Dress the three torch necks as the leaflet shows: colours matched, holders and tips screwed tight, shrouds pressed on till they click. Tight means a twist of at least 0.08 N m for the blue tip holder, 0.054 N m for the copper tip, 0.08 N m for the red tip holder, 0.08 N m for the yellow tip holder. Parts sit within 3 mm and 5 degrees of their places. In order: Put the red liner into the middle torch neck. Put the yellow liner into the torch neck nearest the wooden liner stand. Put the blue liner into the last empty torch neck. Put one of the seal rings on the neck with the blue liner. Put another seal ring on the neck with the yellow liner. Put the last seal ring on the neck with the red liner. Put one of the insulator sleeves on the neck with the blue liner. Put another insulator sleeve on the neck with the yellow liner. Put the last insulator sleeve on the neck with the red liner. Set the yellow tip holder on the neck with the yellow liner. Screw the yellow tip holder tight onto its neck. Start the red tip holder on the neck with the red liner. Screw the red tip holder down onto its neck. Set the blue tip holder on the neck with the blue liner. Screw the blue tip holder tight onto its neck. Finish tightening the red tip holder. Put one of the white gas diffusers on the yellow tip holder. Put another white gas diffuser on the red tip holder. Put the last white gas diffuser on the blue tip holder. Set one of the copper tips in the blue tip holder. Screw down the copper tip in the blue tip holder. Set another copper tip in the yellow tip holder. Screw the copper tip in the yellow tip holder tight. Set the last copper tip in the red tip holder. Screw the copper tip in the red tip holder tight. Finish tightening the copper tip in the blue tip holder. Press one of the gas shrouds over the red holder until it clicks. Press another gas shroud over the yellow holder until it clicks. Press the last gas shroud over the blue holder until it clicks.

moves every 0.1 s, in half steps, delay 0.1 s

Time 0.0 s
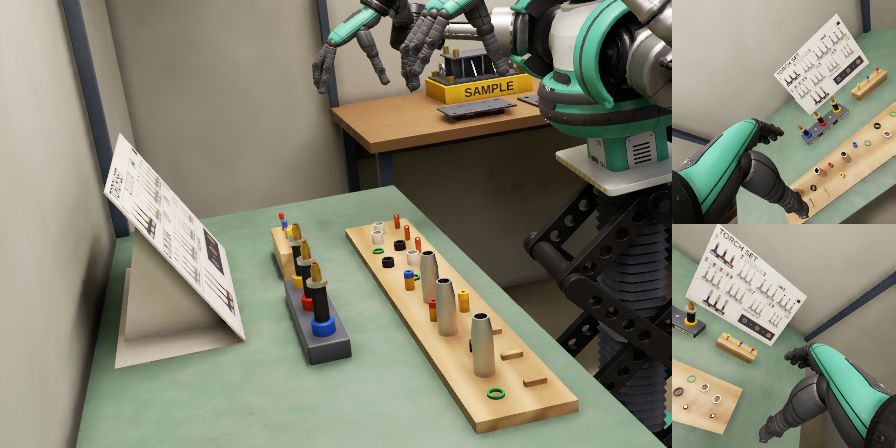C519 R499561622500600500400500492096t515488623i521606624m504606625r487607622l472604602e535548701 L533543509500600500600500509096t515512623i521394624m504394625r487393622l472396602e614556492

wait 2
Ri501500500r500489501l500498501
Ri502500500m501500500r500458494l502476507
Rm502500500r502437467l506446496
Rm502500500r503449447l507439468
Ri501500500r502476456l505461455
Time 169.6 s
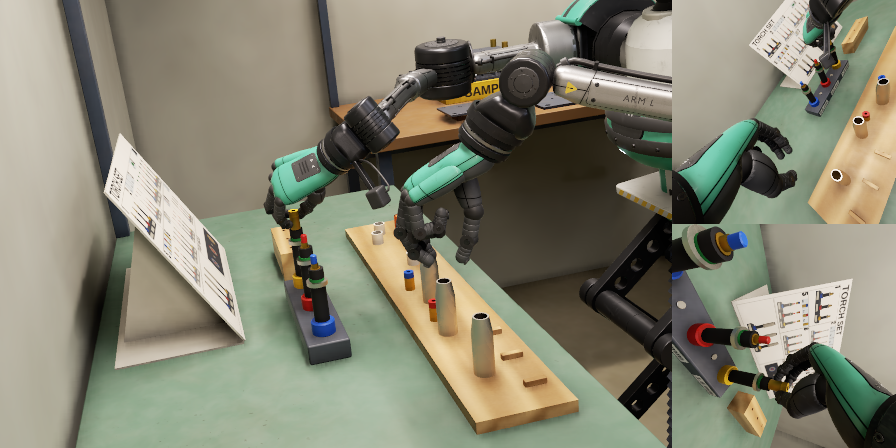C519 R470598548480571567404500471006t512535623i525557625m506554624r490542556l478542551e539557600 L520586462500600500595500470024t515473624i524434626m507435626r490460566l479461559e621558431

hold
R503498499500500500500
hold
R503498493t509531485i495481492m497491495
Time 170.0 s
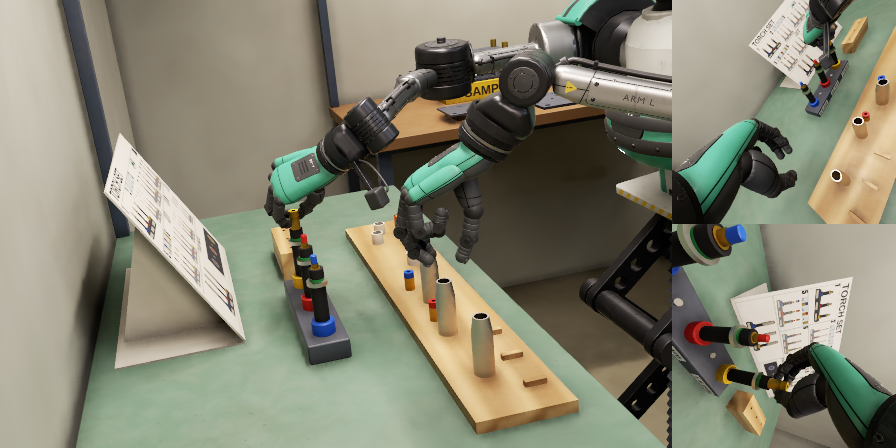C519 R470598549480570568404499472004t514536623i525558625m508552623r489543556l478542551e539557600 L520586462500600500595500470024t515473624i524434626m507435626r490460566l479461559e621558431

hold
Rt507526488i496483493m499493496
R502496490500502500500t503511497i500493498m501498499
R503496486501506498500t500499500i501500500m502501500
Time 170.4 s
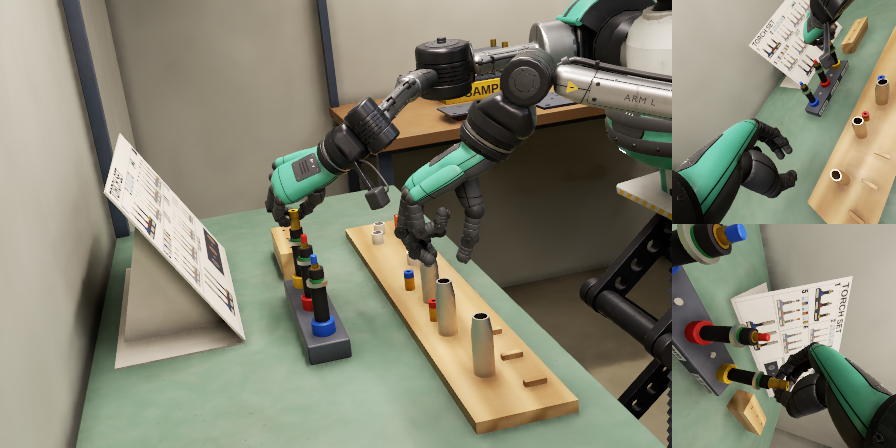C519 R470598549480571568404499472003t514537623i522559625m505551623r489543556l478542551e539557600 L520586462500600500595500470024t515473624i524434626m507435626r490460566l479461559e621558431

Rt500499500i501501500m501502500
R505498487500502500500t501499499i501502499m501502499
Rt501499499i501502499m501502499
Rt501497500i501504500m500503499r500500501
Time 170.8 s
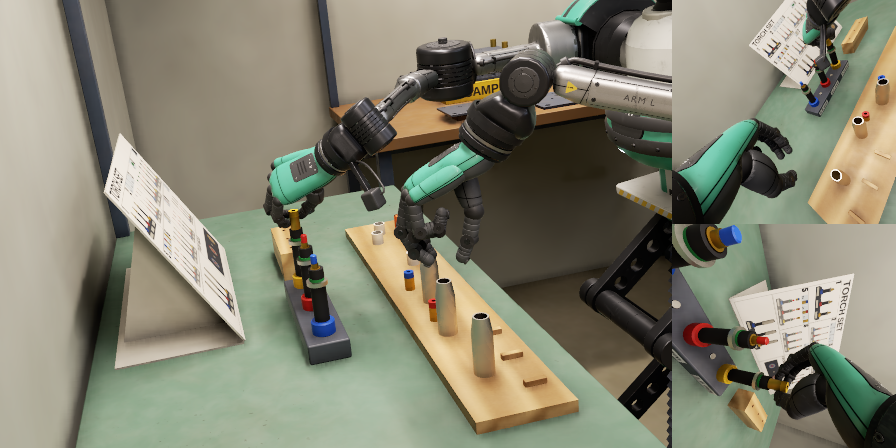C519 R470598549482570569403500475010t513533624i524561625m508556624r489543556l478542551e539557597 L520586462500600500595500470024t515473624i524434626m507435626r490460566l479461559e621558431

Rt501495500i500505500m500507499r500499502l500500503
Rt501495501i500503501m499508500r500498506l500499504
R502498501500496500500t501497501m499507500r500499504l501498506
R501498503500492500500t501500501m498502501l501499503
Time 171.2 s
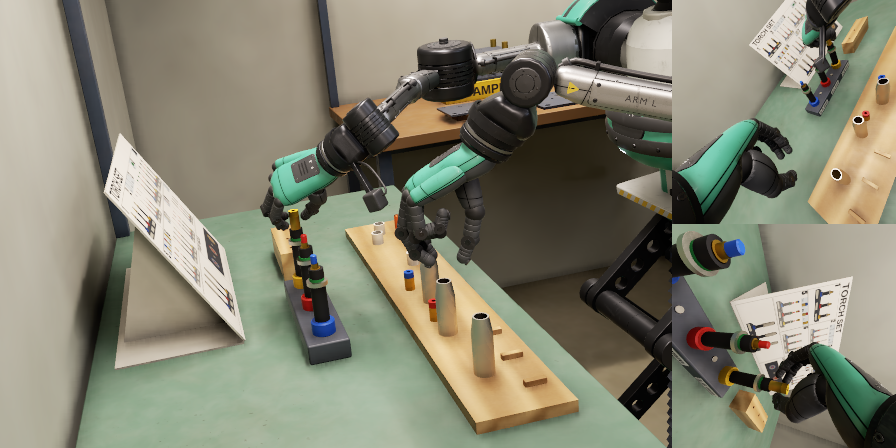C519 R470598547482571569403500475021t514529623i524566625m508564624r490541558l478541553e540557597 L521586462500600500595500470024t515473624i524434626m507435626r490460566l479461559e621558431

Rr501498503l500500502
Rr501498503l500500502
Rr500499503
Rr500501503l501499502
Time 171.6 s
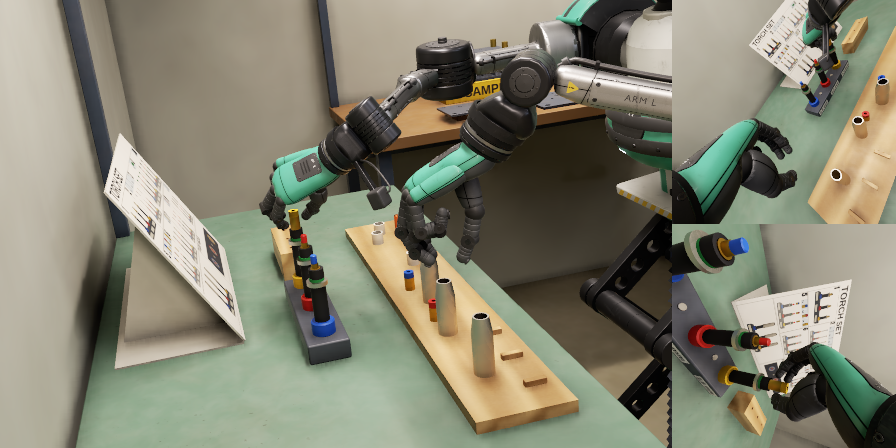C519 R470598548480570568404500472022t515529624i524566626m506566625r491539563l478540558e539557599 L520586462500600500595500470024t515473624i524434626m507435626r490460566l479461559e621558431

R500498500r500501502
R500486500 L501500509499502502500
R500472500500498500500 L499504519497506501500
R503456508496498499500 L500510540494512504500
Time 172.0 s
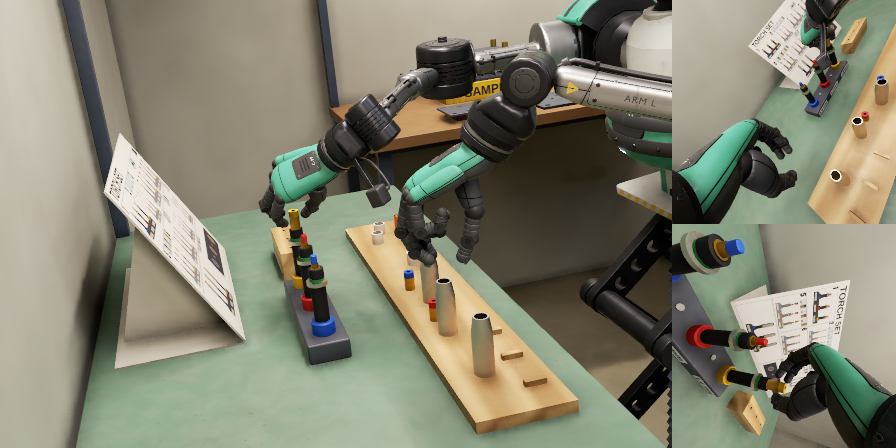C519 R470596547480570568404500472022t515529624i524566626m506566625r490540566l479539559e539556599 L520586463499600500595500469024t515473624i524434626m507435626r490460566l479461559e621558431

R507448522493496495500t500498500i499501500m500501500 L500516562490518505500
R513452545486490491500t500496500i499503500m500503500 L500520585489522507500
R521466570477486487500 L498522602489522507500
R524480584472484483500i500502500e507498633 L499526609489522507500
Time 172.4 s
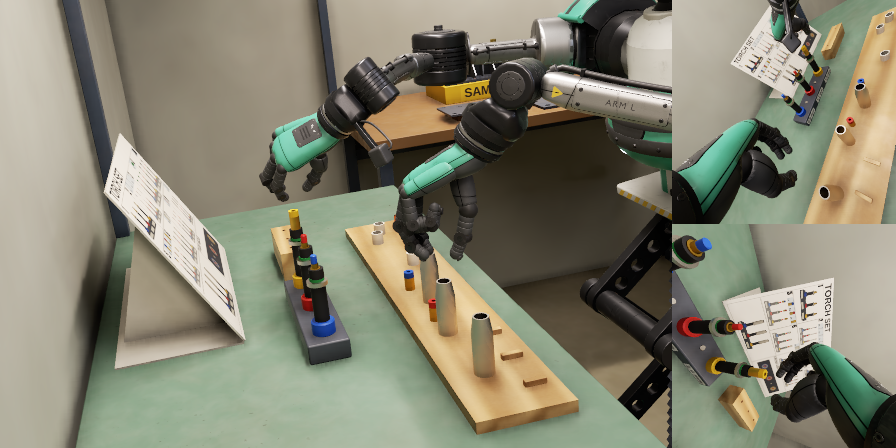C519 R472587553479576561406501466026t515526624i523567626m506568625r490540566l479539559e538552607 L520590477495600493590501457024t515473624i524434626m507435626r490460566l479461559e618559432

R525488586472484483500e519504631 L499530609489522507500
R526494585472482483500e530510625 L500544603490520505500
R526500585472482483500e540516620 L499562594492518505500
R526498585471482480500 L499578577494514504500
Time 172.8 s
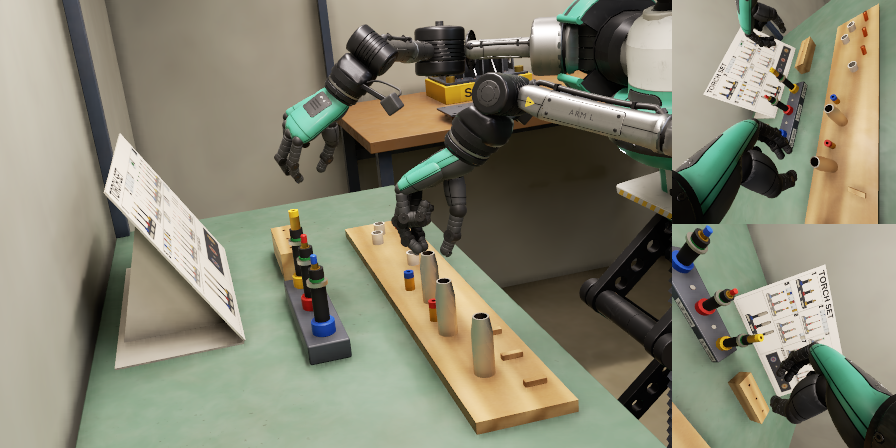C519 R478585570482589542411504454029t515525624i523569626m506569625r490540566l479539559e542553634 L519598498490599486583500444024t515473624i524434626m507435626r490460566l479461559e607563435

R526500585471484480500 L501590560497510503500e471532519
R526500585470484482500 L502576539e482522514
R526502585470482482500 L502554522e490518509
R526502585470482482500 L501528509499500502500
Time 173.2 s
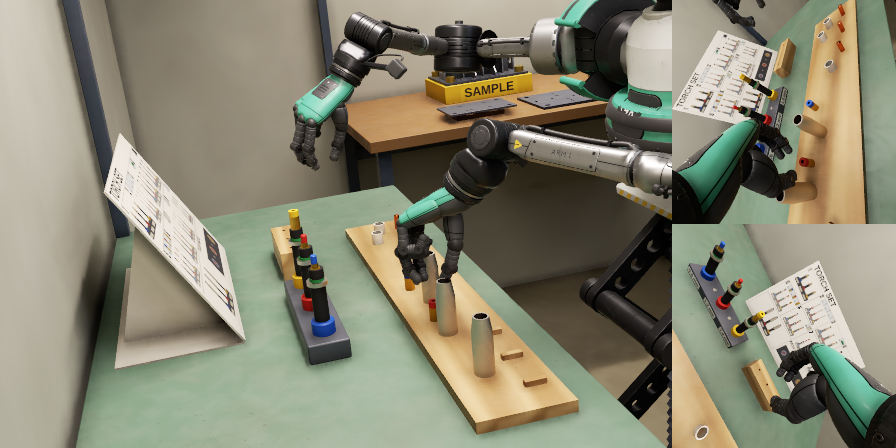C519 R483586587489597521418503443029t515525624i523569626m506569625r490540566l479539559e553556656 L519614510488598484579500439024t515472624i524434626m507435626r490460566l479461559e600569439

R522500583472482483500 L501512503
R517500568478486485500
R513502550483490489500
R507502526489494494500
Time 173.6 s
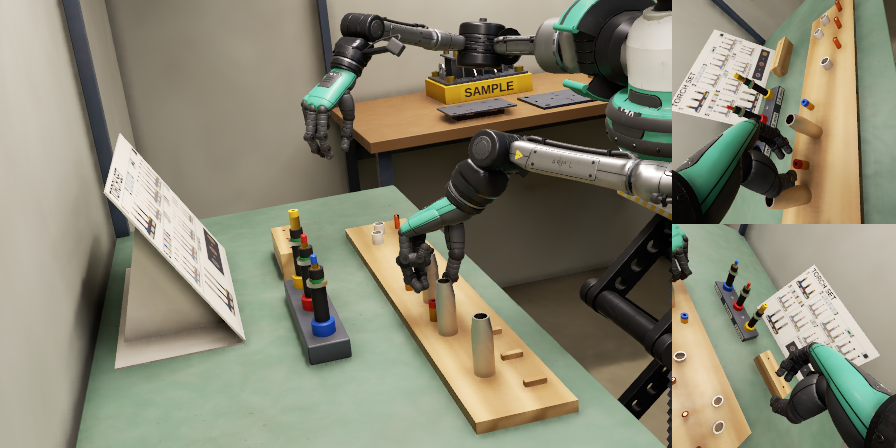C519 R488586601498600503426500433029t515525624i523569626m506569625r490540566l479539559e567558670 L519617510487598484579500439024t515473624i524434626m507435626r490460566l479461559e600570440

R503500510
hold
hold
hold
hold
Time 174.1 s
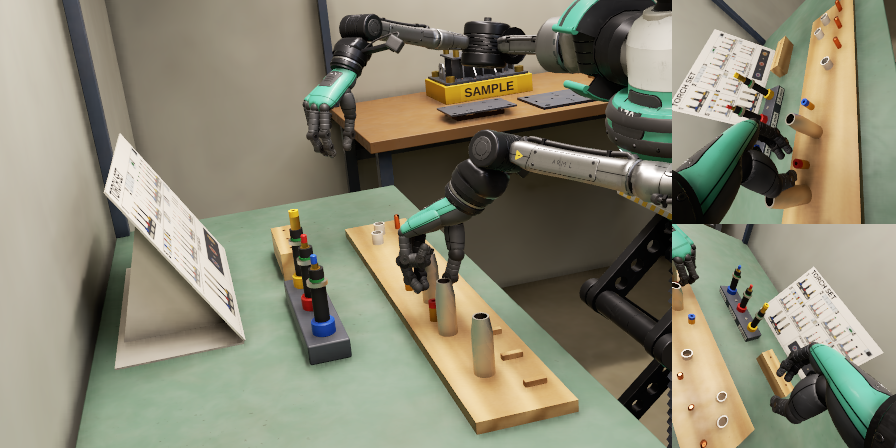C519 R489586603500600500427500432029t515525624i523569626m506569625r490540566l479539559e569558672 L519617510487598484579500439024t515473624i524434626m507435626r490460566l479461559e600570440

R500500500
hold
R500502500
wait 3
R500498500 L501512503i500501500m500501500
L503526503t500496499i499504499m500503499r500500499
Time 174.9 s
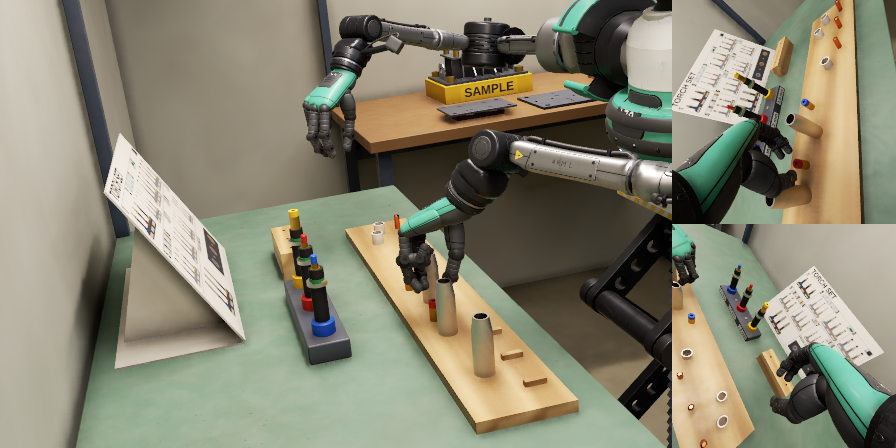C519 R489586604500600500427500432029t515525624i523569626m506569625r490540566l479539559e569558672 L519617510487598484579500439024t515473624i524434626m507435626r490460566l479461559e600570440

L503532503t500498500i500503500m500502500r501500500
L502528501t500498499i500502499m500502499r500500499
L500520500t501495499i500503499m499503499r500500498l500500499
L500510500t500497500i500504500m500505500r499500500l500500501
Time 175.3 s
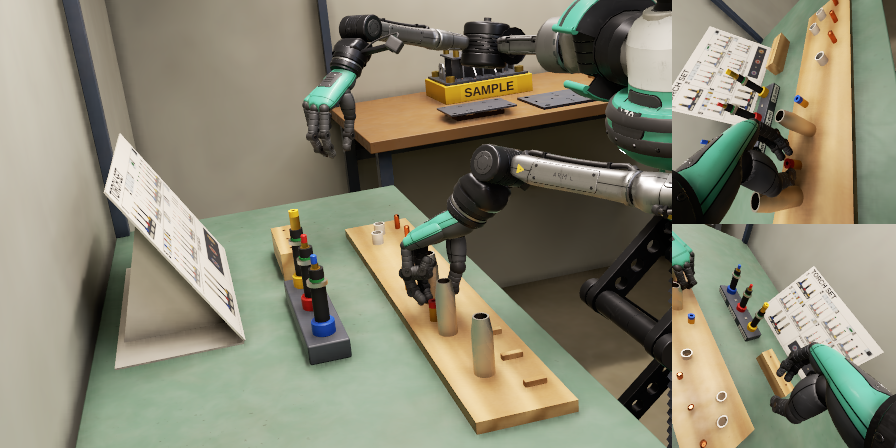C519 R489586604500600500427500432029t515525624i523569626m506569625r490540566l479539559e569558672 L519623511487598484579500439019t515470624i524437625m507437625r491460566l479461559e600573440

L500504500t500498501i500503501r500500501l500500501
Lt499499501i500503501m500503501l500500501
Lt500503500i500505500m500499500
Li500506500m500499500
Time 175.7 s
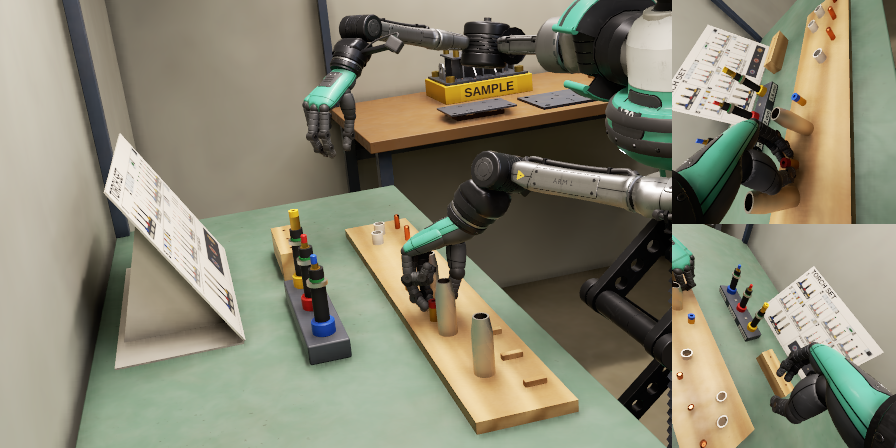C519 R489586604500600500427500432029t515525624i523569626m506569625r490540566l479539559e569558672 L519624511487598484579500439012t515468624i524441626m507441625r490460566l479461560e600573440

Li500506500
Lt500499500i500503500m500501500
Lt500494499i499502499m500503499r500500499l500500499
Lt501490498i499502498m500505498r500500497l501500497
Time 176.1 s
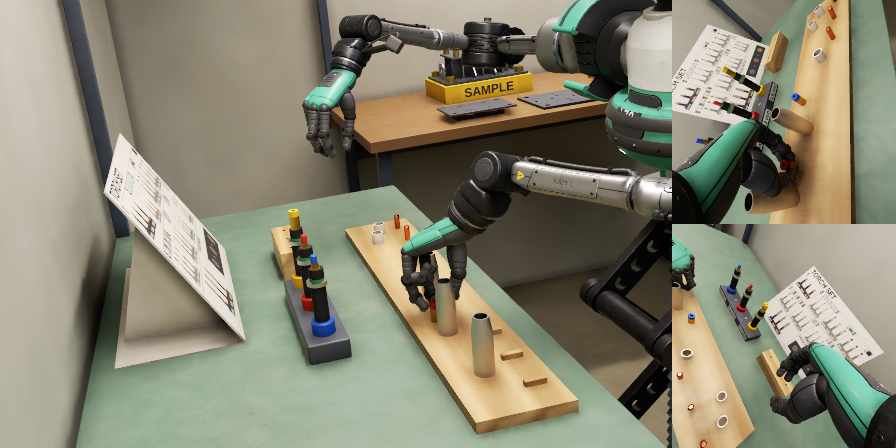C519 R489586603500600500427500432029t515525624i523569626m506569625r490540566l479539559e569558672 L519624511487598484579500439012t515470624i524447626m506440625r490460566l478461560e600573440

Lt500495499i499501499m500502499
Lt500495499i499502499m500503499r500500497
Lt500495499i499503499r500500497l500500497
Lt500494499i499504499m499504499
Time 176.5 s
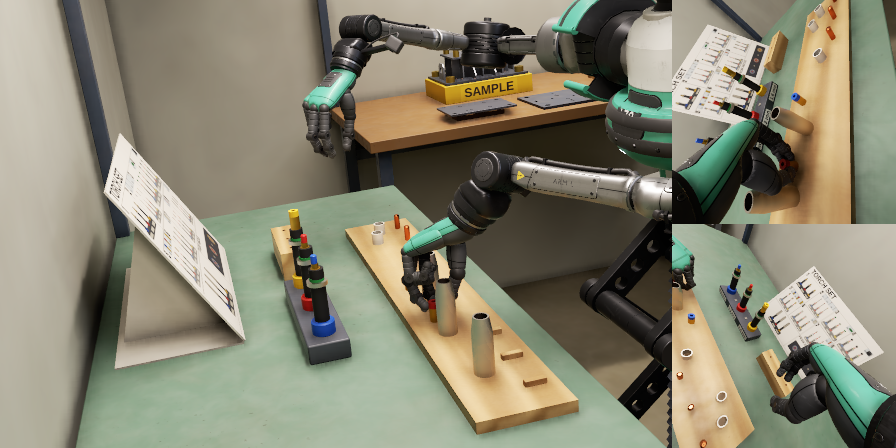C519 R489586603500600500427500432029t515525624i523569626m506569625r490540566l479539559e569558672 L519624511487598484579500439009t515467624i523446625m507442625r490460563l479461557e600573440

Lr500500497
Lt500493498m499504498r500500497l501499498
Lt500492498i500504499m500505498l501499498
hold
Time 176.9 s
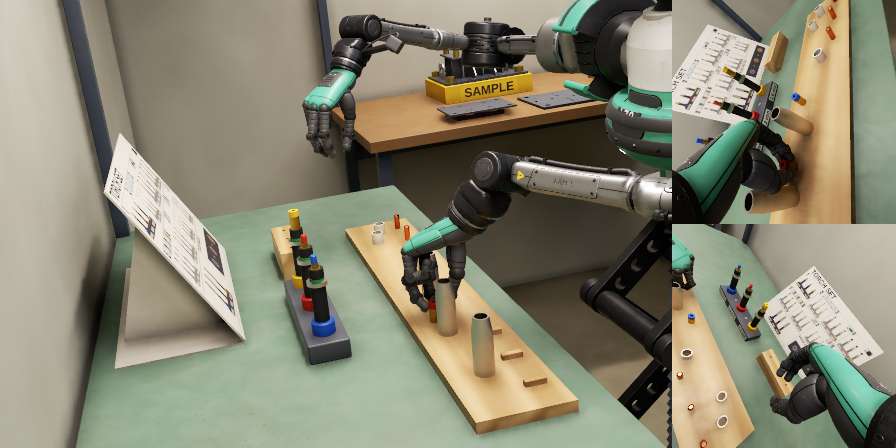C519 R489586603500600500427500432029t515525624i523569626m506569625r490540566l479539559e569558672 L519624511487598484579500439008t515467624i523448625m506442625r490460560l479461554e600573440

Lr500499498l500499499
L500496500
L500482500
L497462501500496500500i499501499r499499499l500499499
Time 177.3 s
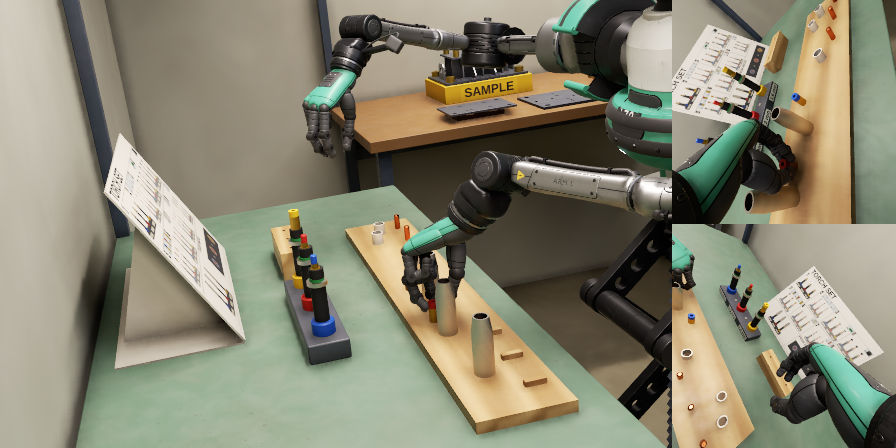C519 R489586603500600500427500432029t515525624i523569626m506569625r490540566l479539559e569558672 L519624511487598484579500439006t515466624i524449625m506442625r491459557l479459552e600573440

L492436503498486499500
L483416506498476499500
L472422511501468498500m500506498r500499499
L463438514501462498500e447478531
